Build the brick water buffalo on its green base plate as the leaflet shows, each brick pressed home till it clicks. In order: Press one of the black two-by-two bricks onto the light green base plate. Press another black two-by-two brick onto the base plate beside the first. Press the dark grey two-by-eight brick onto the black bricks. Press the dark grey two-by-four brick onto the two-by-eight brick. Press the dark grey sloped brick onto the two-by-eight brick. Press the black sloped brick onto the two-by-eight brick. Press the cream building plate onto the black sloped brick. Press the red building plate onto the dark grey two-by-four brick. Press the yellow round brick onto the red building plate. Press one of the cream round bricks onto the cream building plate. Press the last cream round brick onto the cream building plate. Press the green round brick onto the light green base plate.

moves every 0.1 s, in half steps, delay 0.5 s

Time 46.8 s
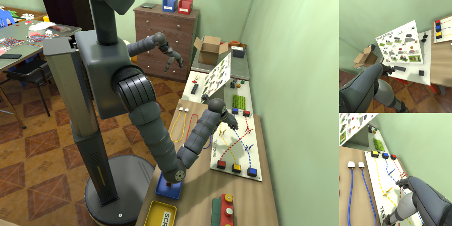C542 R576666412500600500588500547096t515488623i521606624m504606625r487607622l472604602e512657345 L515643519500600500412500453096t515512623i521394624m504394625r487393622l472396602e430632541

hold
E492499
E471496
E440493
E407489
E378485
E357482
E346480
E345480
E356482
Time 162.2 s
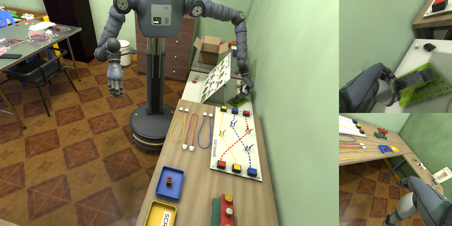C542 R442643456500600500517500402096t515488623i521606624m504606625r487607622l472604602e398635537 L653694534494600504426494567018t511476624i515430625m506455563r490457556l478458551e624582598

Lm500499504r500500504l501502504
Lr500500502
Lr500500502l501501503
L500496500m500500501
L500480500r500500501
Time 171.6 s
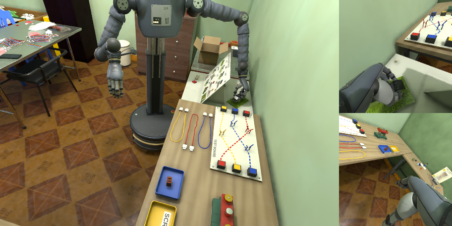C542 R442643456500600500517500402096t515488623i521606624m504606625r487607622l472604602e398635537 L636693520462590480438491578015t516473624i515433625m507455563r490457556l478458551e626580588

L500520502
hold
hold
hold
hold
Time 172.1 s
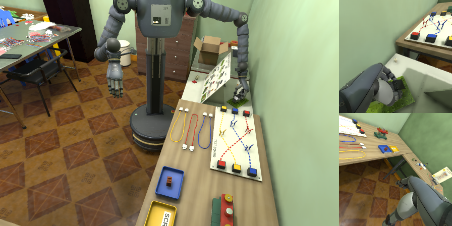C542 R441643456500600500517500402096t515488623i521606624m504606625r487607622l472604602e398635537 L636694520462590480438491578014t516473624i515433625m507455563r490457556l478458551e625581587

hold
L500514502t502472490i505526490r500500499
L500508502t501476492i504523492
L498504502t501479494i503521494
L498502500t500484496i501515496
Lt500494499i501505499
Lt501500500i501500500
Lt501502500i501498500
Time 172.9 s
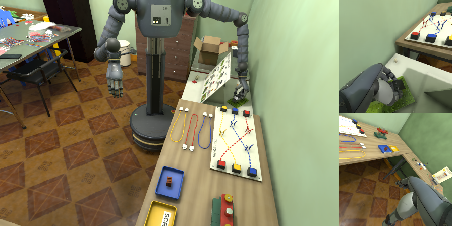C542 R441643456500600500517500402096t515488623i521606624m504606625r487607622l472604602e398635537 L636694520462590480438491578014t517474624i517433625m507455563r490457556l478458551e625582587

L498502500t501503500i501497500
Lt500504500i500497500
hold
Lt499503500i499499500m500501503r500502502l500501502
Lt499502500i499499500m500501507r500501504l500501503
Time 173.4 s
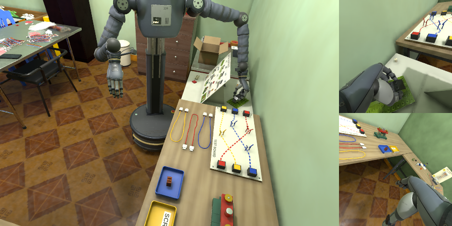C542 R442643456500600500517500402096t515488623i521606624m504606625r487607622l472604602e398635537 L636694520462590480438491578017t517475624i517431625m507455563r490457556l478458551e625581587

Lt498501500i498499500m500502507r500503505l501502506
Lm500500506r500501506l500501504
Li499499500m499500505r500500504l500500503
Lr500499503l500500502
Li500499500r500500502
Lt500503501i500495501r500501501
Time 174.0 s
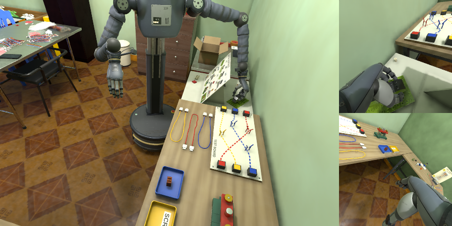C542 R442643456500600500517500402096t515488623i521606624m504606625r487607622l472604602e398635537 L636694521462590480438491578023t517480624i516428625m507457568r490458559l478459553e625581587

Lt499513502i499485502
Lt500523501i500478501r500500501l501501501
Lt500526498i500475497r500500501
Lt501519496i501483496r500500501
Lt500510497l500500501
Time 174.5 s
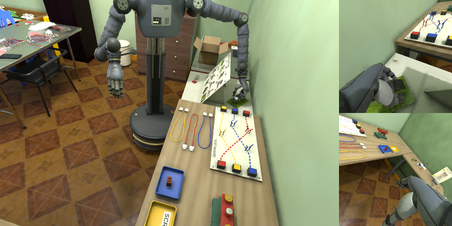C542 R442643456500600500517500402096t515488623i521606624m504606625r487607622l472604602e398635537 L636694520462590480438491578024t515481624i515426625m506457574r490459565l478460558e625581587

Lt500504499
hold
hold
L500480500
L500456500
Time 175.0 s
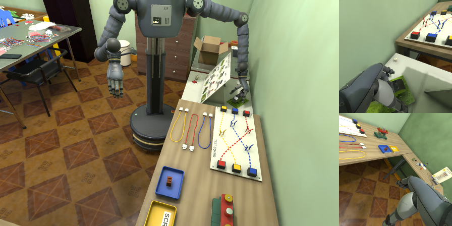C542 R442643456500600500517500402096t515488623i521606624m504606625r487607622l472604602e398635537 L636694520462590480438491578067t515510624i515399625m506457574r490460566l479461559e625581587

L500428504498502498500
L497406510498506498500t500496501i500504500
L492390523496514496500t500488501i500511500
L489382533491522495500t500488501
L485382546491528495500t500488499i500506498e481402552
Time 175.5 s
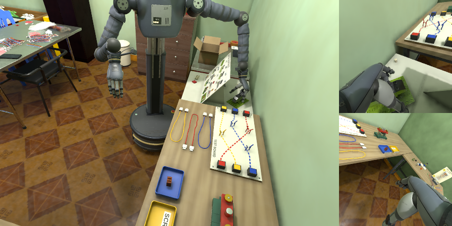C542 R442643456500600500517500402096t515488623i521606624m504606625r487607622l472604602e398635537 L636690520462590480438491578070t515512623i515398625m506457574r490460566l478461560e626578589

L481386552491534495500t500490493i500508488
L476394563491540495500t500488486i500512482
L471402569491546495500t501489484i501510484
L467414574491550495500t500496491i500502492
L464430576494552497500t500499497i500499500
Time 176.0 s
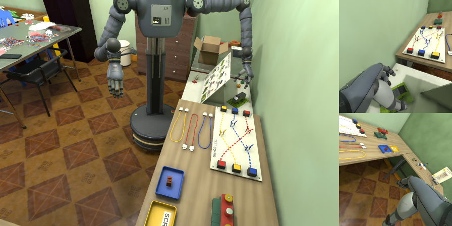C542 R442643456500600500517500402096t515488623i521606624m504606625r487607622l472604602e398635537 L635664526463591480447497585052t515501624i516410626m506457574r490460566l478461560e625560600

L460450579498552496500t499496499i500502500m500500499r500500499l500500499
L456466577499550494500t500497498i500502500m500500501r500500501l501500500
L451484575501550494500t500497499i500502499m501500500r499500500
L447498572501552494500t500500499m500500501r500500501e487480507
L443514572501552492500e491490507
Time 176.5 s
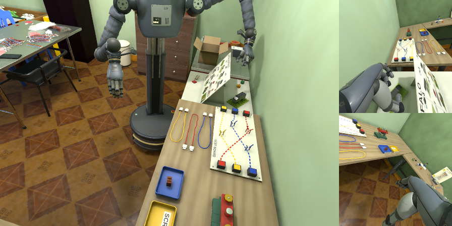C542 R442643456500600500517500402096t515488623i521606624m504606625r487607622l472604602e398635537 L628638544463592488484506598031t516486609i516422607m506457574r490460566l478461560e616535610

L443526570501550490500e496496500
L439540569503550490500e502502498
L438550565501550490500
L436562563499550488500
L436570563497550488500
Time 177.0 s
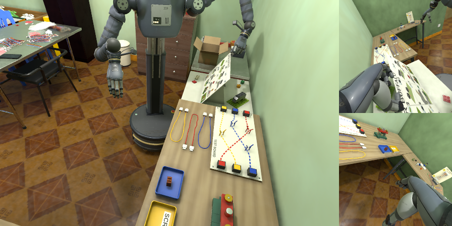C542 R442643456500600500517500402096t515488623i521606624m504606625r487607622l472604602e398635537 L613633566469595507534505594027t516483607i516424607m506457574r490460566l479461560e609524614

L438576559495550490500
L439580555493550491500
L443584552493550491500
L447586548491550493500
L452586543492550497500
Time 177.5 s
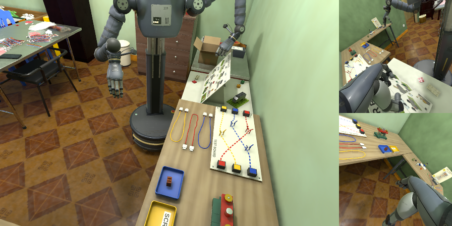C542 R442643456500600500517500402096t515488623i521606624m504606625r487607622l472604602e398635537 L599646582484597517569499572028t516483607i516424607m506457574r490460566l479461560e610526613

L456586541492550499500
L463582534490550499500
L469578527490550501500
L476572523490550503500
L482566518492548503500
